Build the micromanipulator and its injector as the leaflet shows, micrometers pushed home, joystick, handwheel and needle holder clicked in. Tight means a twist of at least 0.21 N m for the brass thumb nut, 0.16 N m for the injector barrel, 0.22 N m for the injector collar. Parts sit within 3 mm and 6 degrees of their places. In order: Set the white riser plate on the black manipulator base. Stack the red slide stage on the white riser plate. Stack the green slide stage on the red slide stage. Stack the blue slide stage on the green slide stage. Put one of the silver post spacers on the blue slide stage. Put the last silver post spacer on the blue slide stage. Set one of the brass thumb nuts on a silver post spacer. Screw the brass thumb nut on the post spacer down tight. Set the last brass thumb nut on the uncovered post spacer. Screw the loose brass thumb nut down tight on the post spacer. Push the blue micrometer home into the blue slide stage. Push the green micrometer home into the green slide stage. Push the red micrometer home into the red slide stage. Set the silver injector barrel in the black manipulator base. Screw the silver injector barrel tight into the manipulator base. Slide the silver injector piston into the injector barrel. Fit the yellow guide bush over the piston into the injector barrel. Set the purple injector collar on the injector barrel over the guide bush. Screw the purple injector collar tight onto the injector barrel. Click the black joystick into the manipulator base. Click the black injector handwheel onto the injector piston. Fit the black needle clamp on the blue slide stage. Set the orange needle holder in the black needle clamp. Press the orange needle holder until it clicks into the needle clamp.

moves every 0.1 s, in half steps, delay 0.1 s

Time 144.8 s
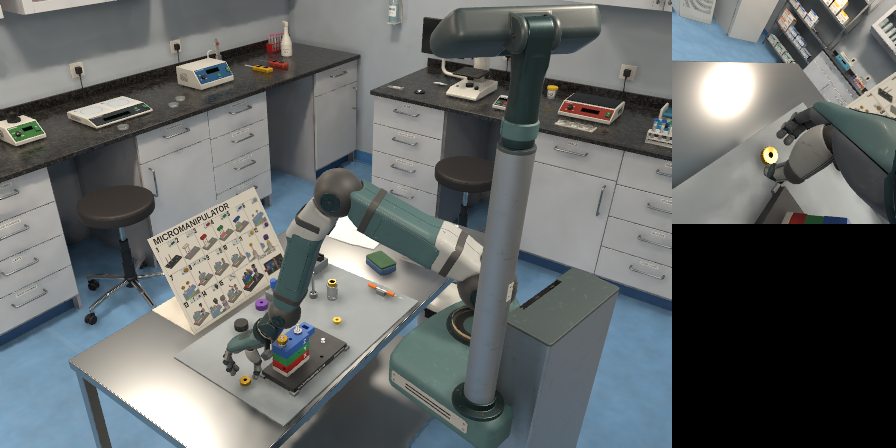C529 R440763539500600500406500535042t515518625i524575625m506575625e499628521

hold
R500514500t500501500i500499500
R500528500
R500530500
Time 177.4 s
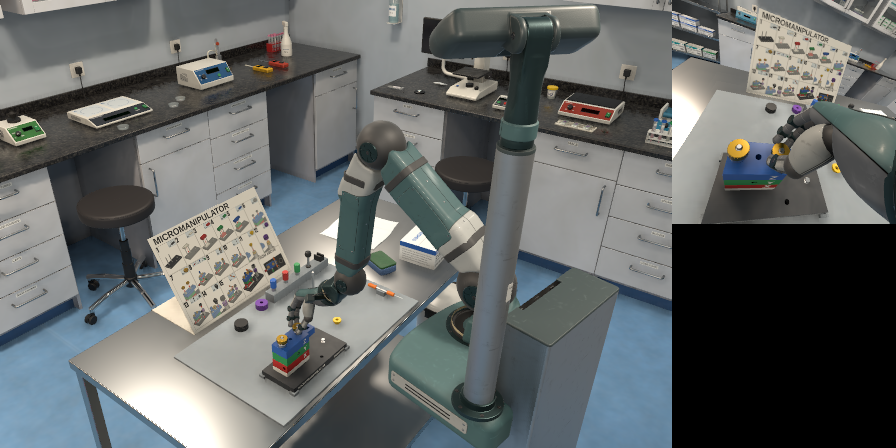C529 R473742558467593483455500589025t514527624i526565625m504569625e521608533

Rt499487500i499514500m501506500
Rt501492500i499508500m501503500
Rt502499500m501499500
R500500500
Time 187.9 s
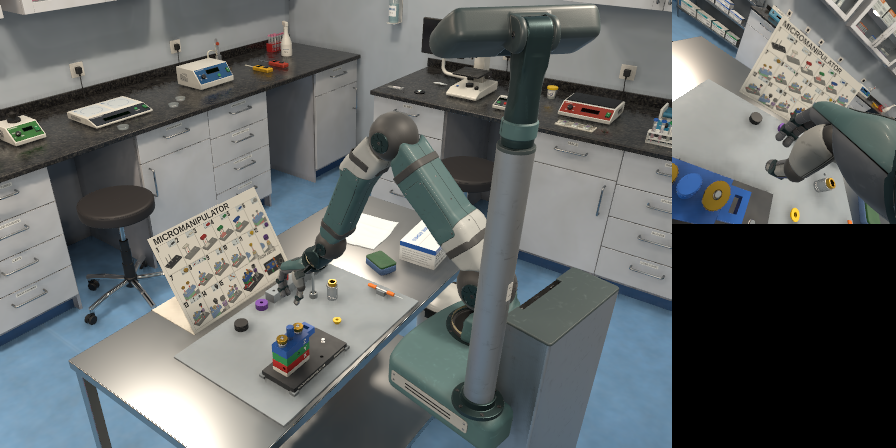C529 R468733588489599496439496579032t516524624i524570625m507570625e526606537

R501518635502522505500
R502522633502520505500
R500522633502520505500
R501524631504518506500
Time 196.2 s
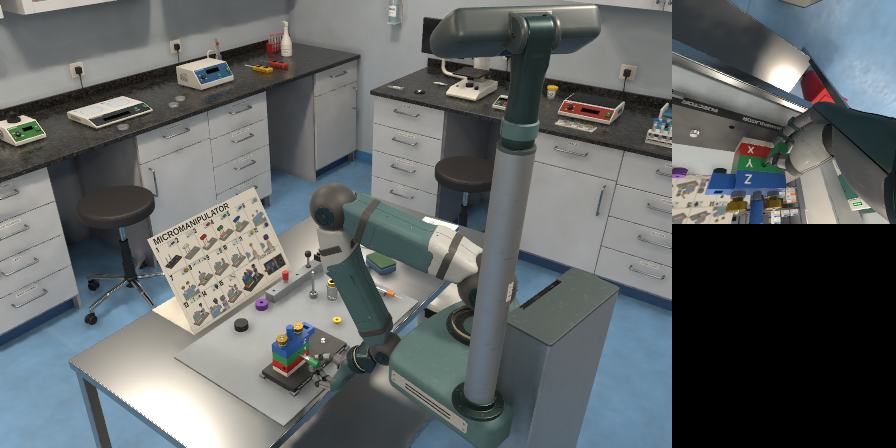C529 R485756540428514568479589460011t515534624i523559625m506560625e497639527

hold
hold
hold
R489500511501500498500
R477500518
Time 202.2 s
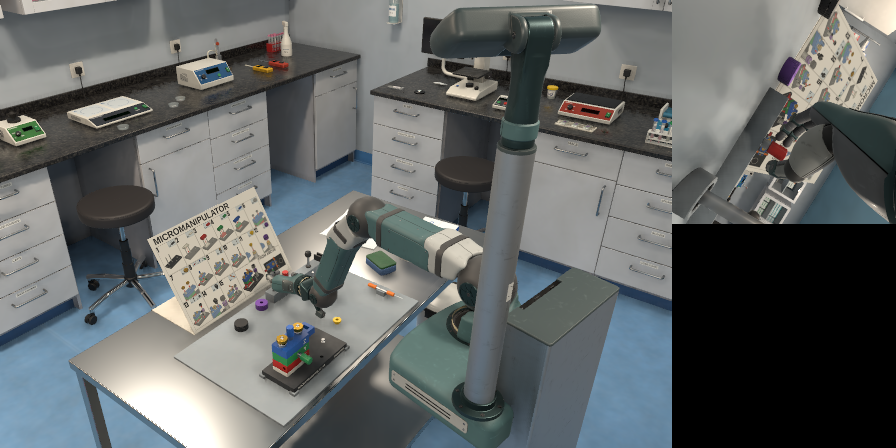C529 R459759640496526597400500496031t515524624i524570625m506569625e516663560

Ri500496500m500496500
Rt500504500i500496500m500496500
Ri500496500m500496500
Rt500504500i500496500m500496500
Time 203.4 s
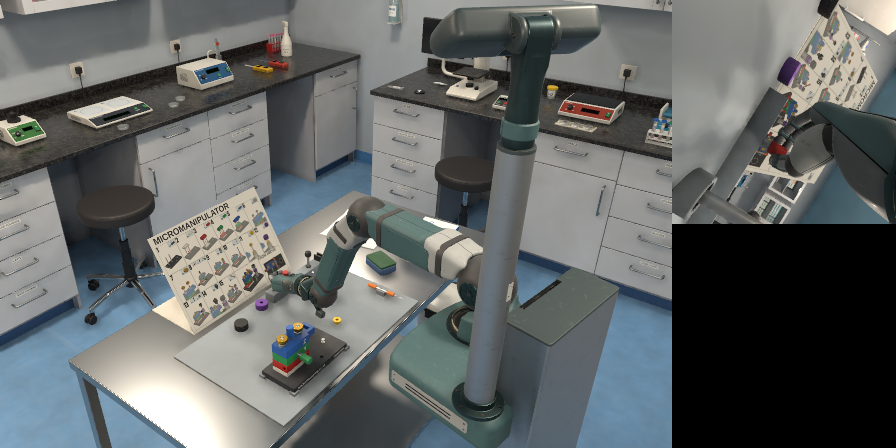C529 R459759640496526597400500496013t515533624i524561625m506561625e516663560

R500454500
R499432497
R499416491499498497500
R499396478495496485500
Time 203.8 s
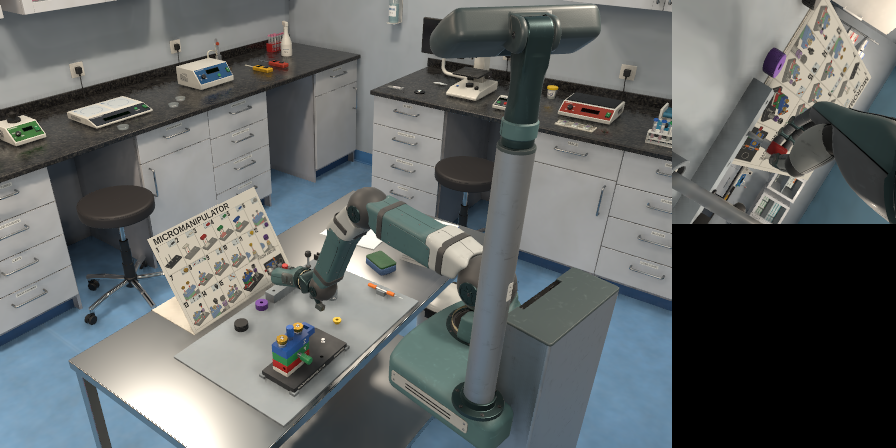C529 R458746639496526597400501496013t515533624i524561625m506561625e517650559

R499382461491490470500
R499384436486484457500
R499396415482478449500
R497416399482472445500
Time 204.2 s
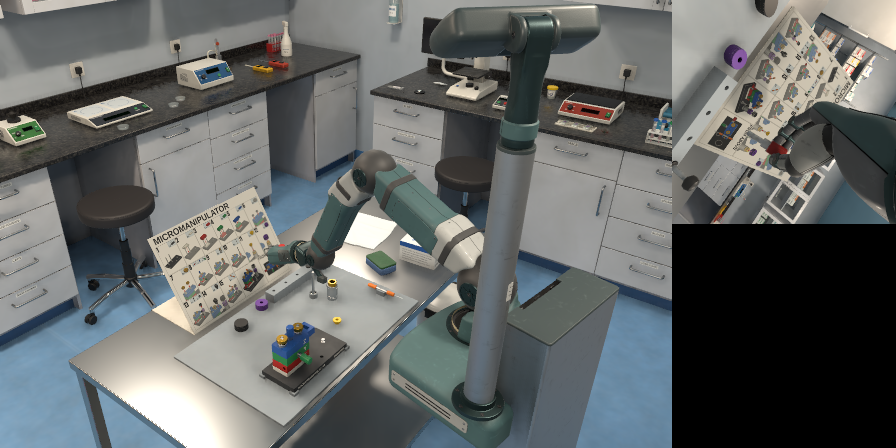C529 R458725629495534594403522487013t515533624i524561625m506561625e521620547

R497434390481468442500
R496452386479464441500
R496468386481462442500
R495480383480458444500
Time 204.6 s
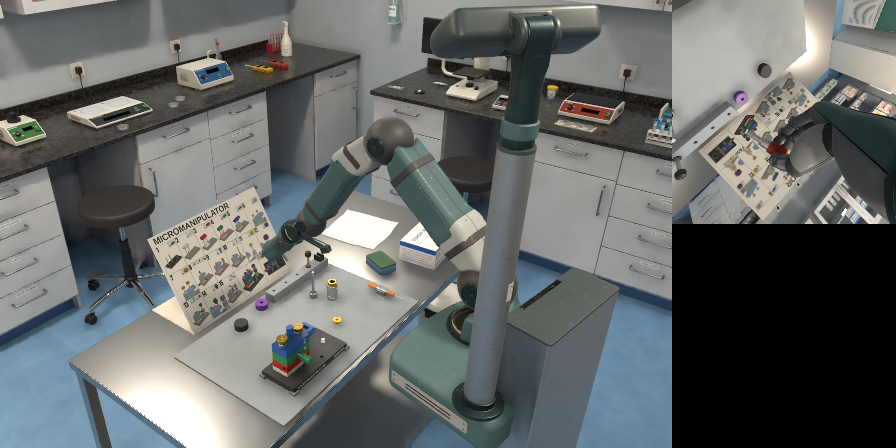C529 R456713606490548587426554461013t515533624i524561625m506561625e526603533

R493490382481456447500
R492500386481454448500
R494508387481452448500
R493516388480452450500
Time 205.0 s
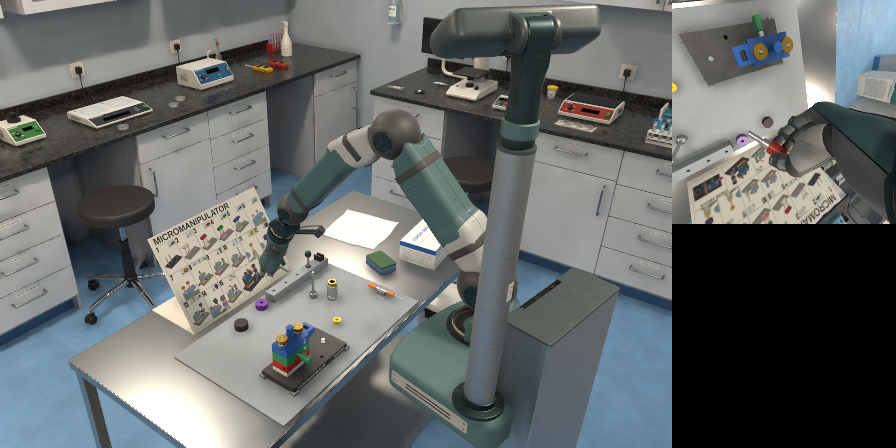C529 R455712582484564576467569435013t515533624i524561625m506561625e525600524

R493524388480452450500
R494532391481450453500t502523491
R492542395481450453500
R493552397480450455500
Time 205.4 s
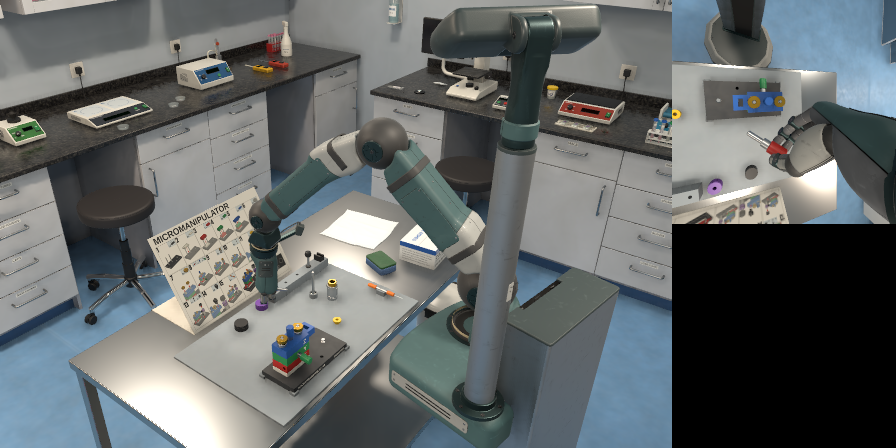C529 R454718559484578560515562423013t515533624i524561625m506561625e516605519

R494562402478450454500
R494574406478450454500
R495588415477454456500
R498604428479458458500
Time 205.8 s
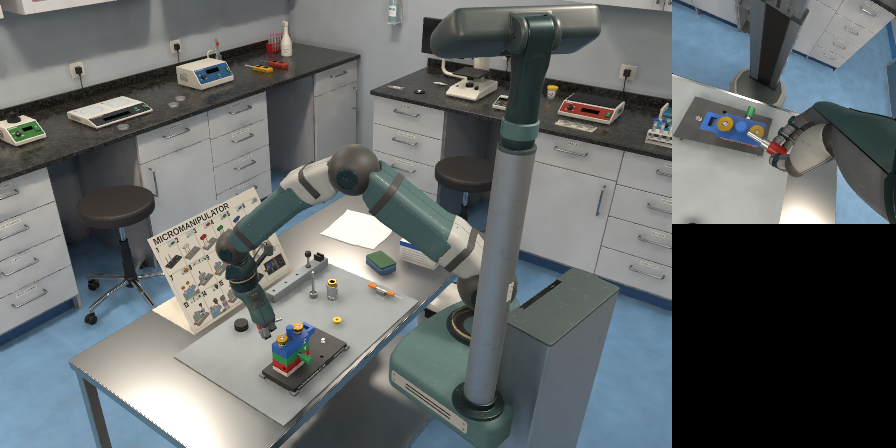C529 R453732537494590543559538429013t515533624i524561625m506561625e500622514

R500614444479466463500
R503616467485476474500
R505608487491488485500
R508568501496496494500
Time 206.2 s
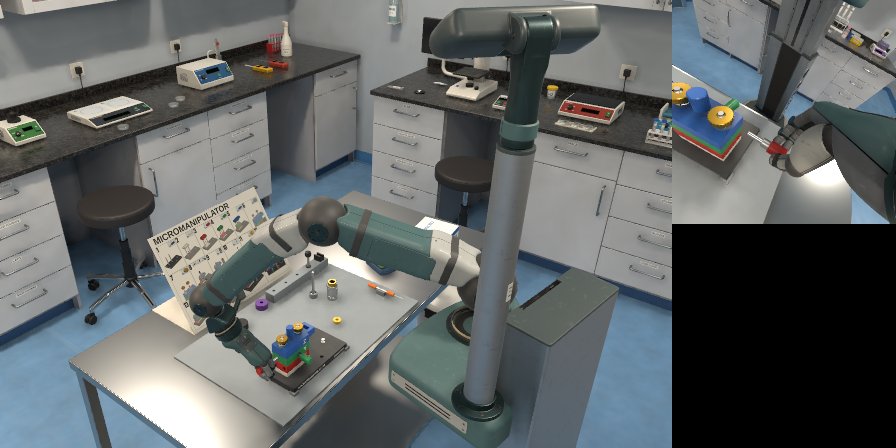C529 R453756527508595531580513441013t515533624i524561625m506561625e489648511

R508524508
R507500509499502502500
R505498509
R502498505
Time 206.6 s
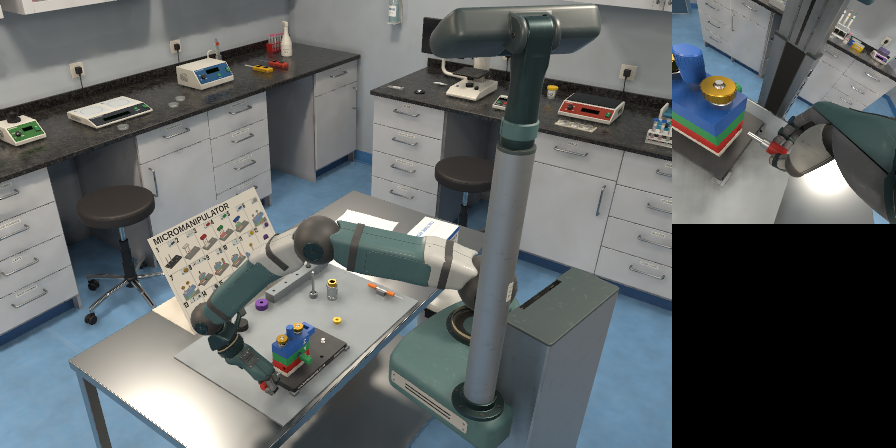C529 R455761528509595530580511440013t515533624i524561625m506561625e489650513

R501498503
R502500501
R502500501
hold
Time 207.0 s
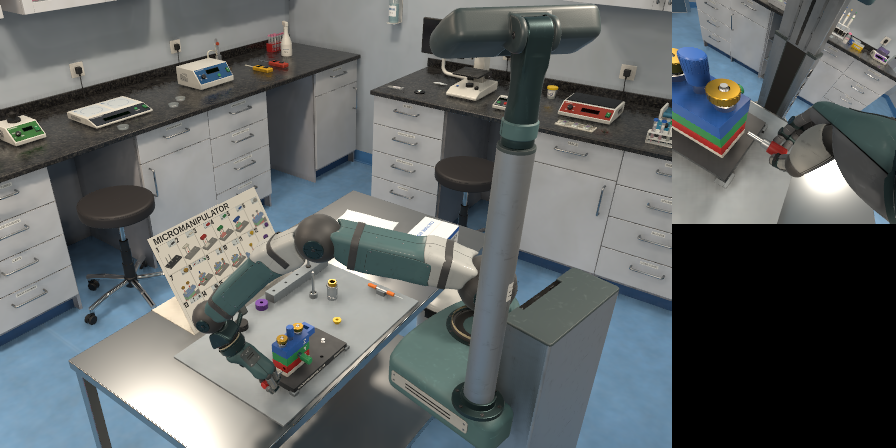C529 R455761528509595529580511440013t515533624i524561625m506561625e489650513

hold
R503496503496498494500
R505494509494496489500
R504498510494498489500
R505500509
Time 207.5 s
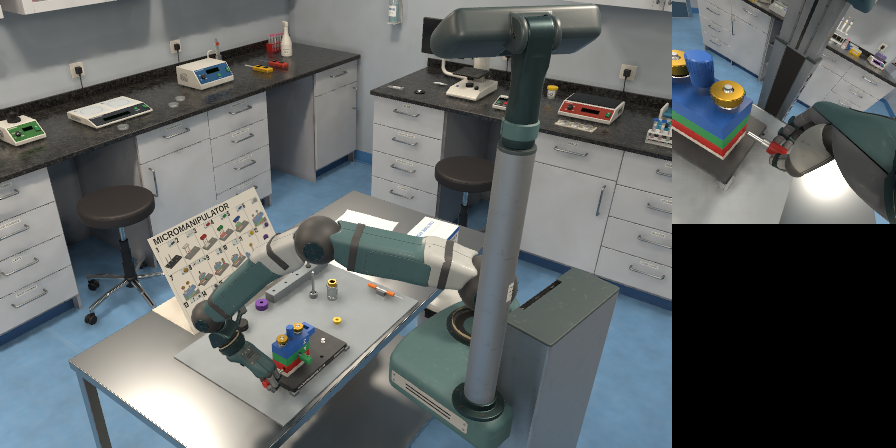C529 R456761530514595526581504441013t515533624i524561625m506561625e489653514

R507500509497500497500
R507500509497500497500
R504500506
hold
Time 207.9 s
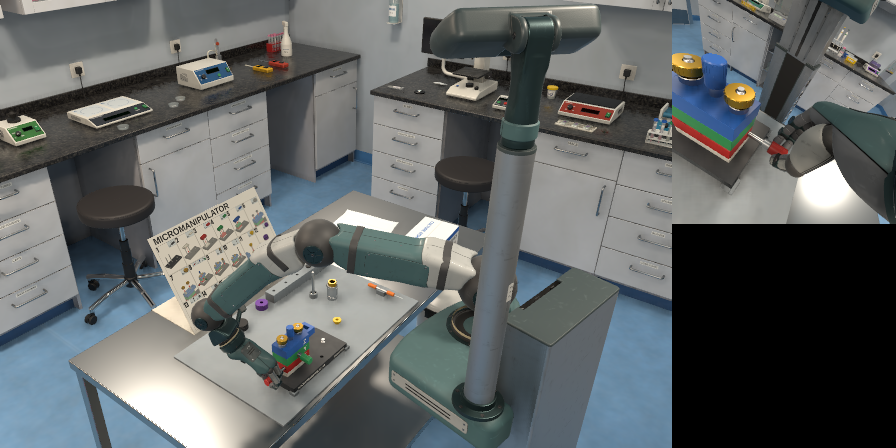C529 R457761531516596525581501441013t514533624i523561625m506561625e489654515

hold
R499500493501500503500
R494500484505500504500
hold
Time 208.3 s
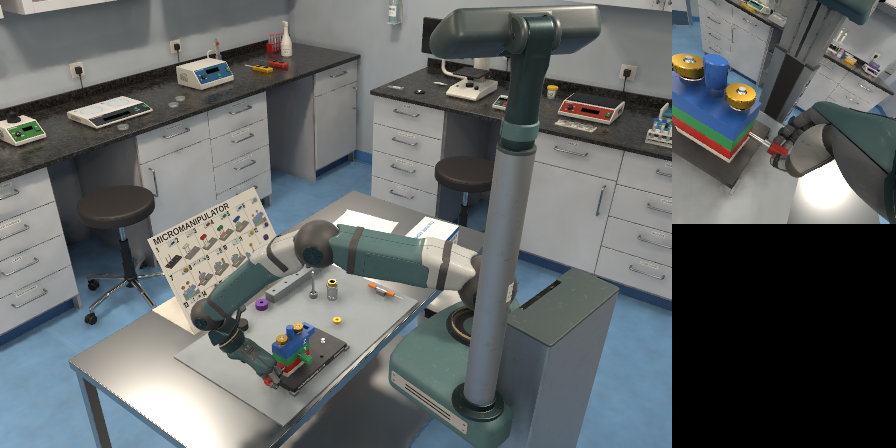C529 R456761530515595525581503441013t514533624i524561625m506561625e489653514

R496500494
R498500499
hold
hold
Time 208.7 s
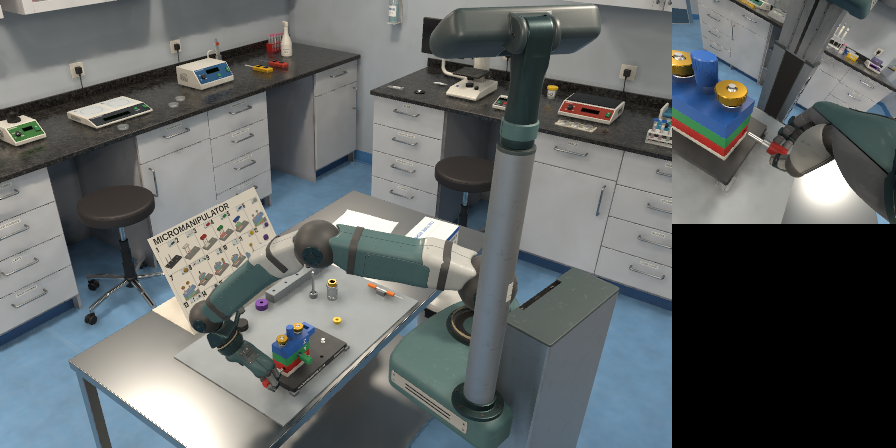C529 R456761529515595527581504441013t514533624i524561625m506561625e489653514

R502502501500500504500
R506504502501502507500
R507502505
R504498506500502500500
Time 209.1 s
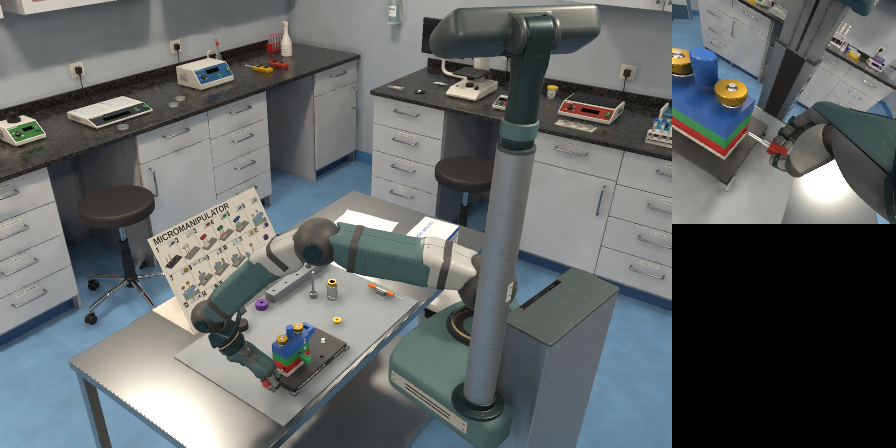C529 R456761530512595527580507441013t514533624i524561625m506561625e489651514

R503500508499500497500
R505500509497500497500
R506500507
hold
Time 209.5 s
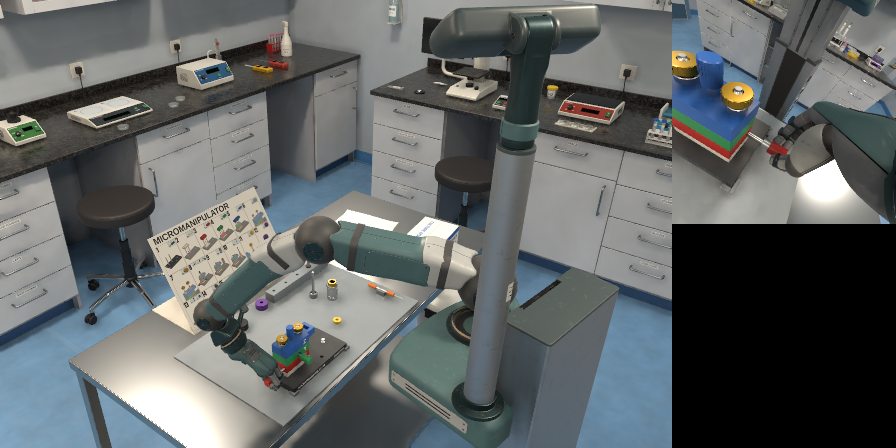C529 R457761531514596526580505440013t514533624i524561625m506561625e489652515

hold
hold
R509498515494500493500
R516498529490500487500
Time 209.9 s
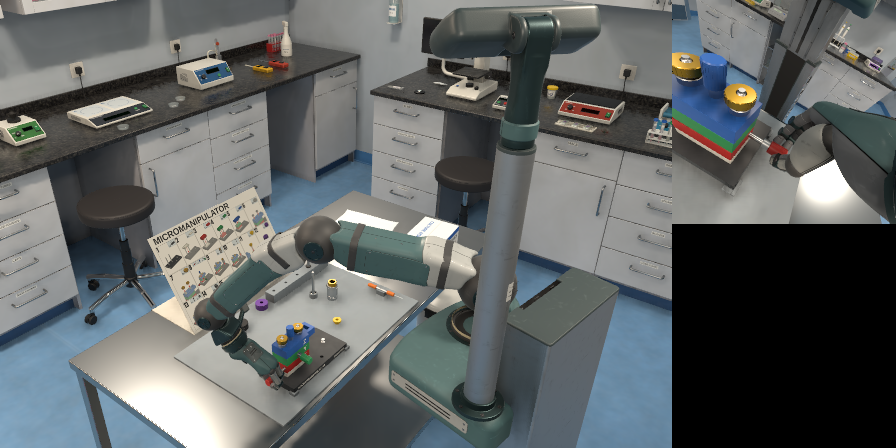C529 R458761532515596525580503441013t514533624i524561625m506561625e490653516

R516500529490500487500
R512500518493500491500
R506500507
hold
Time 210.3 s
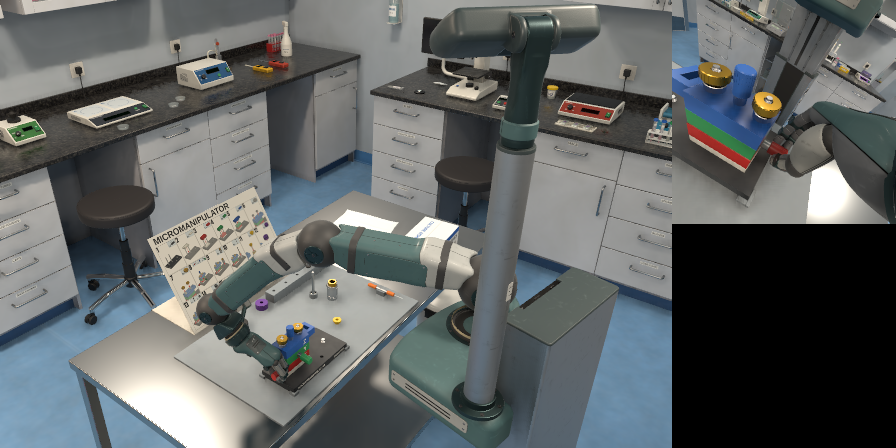C529 R460761536522596519580494440013t514533624i524561625m506561625e490657520

R502500501
hold
Rt503517494i498491497m500491496
Rt501506499i500497499m500497499
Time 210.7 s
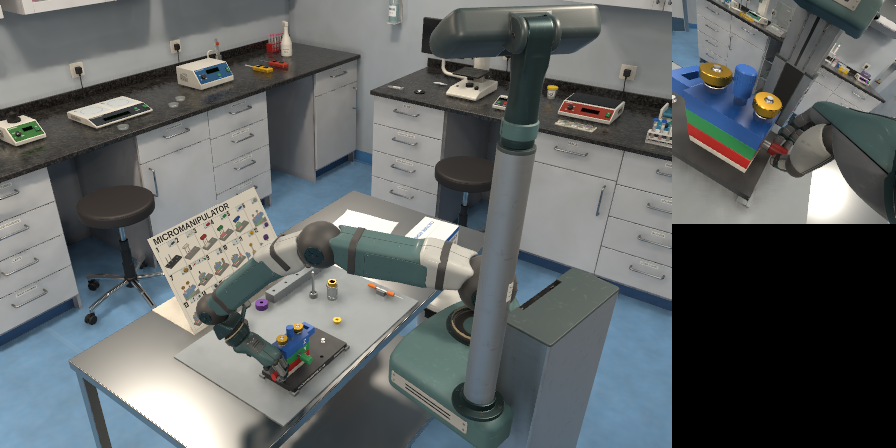C529 R460761536522596519580494440013t514533624i523561625m506561625e490657520

Rt500499500i500501500m500501500
Rt500497500i500503500m500503500
Rt500496500i500505500m500505500
Rt501485500i500516500m500516500
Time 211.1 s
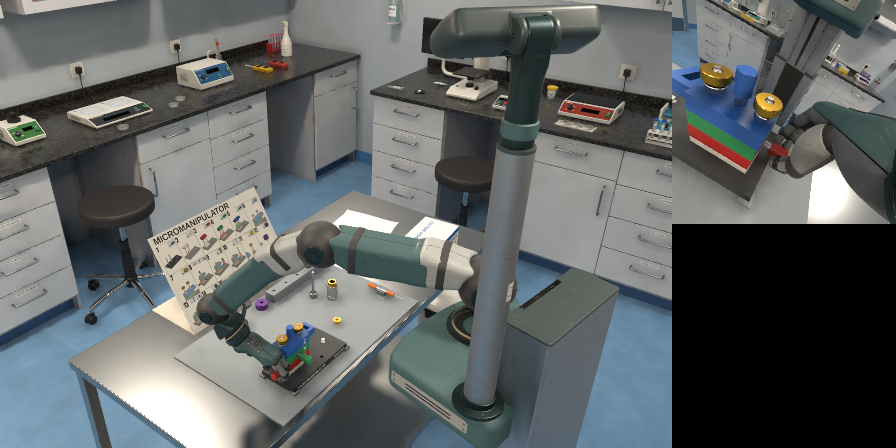C529 R461761536522596519580494440022t513529624i523565625m506566625e490657520

Ri500513500m500513500
Rt501490500
Rt501497500i500502500m500502500
hold
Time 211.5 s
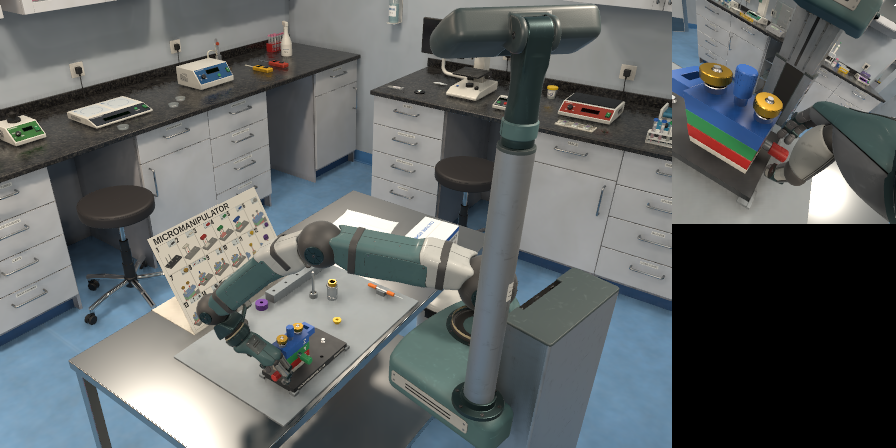C529 R461761536522596519580494440045t514517624i523577625m506577625e490657520

R500494500
R500466500
R501430503502502501500
R506396511509512504500
R510380522519524506500
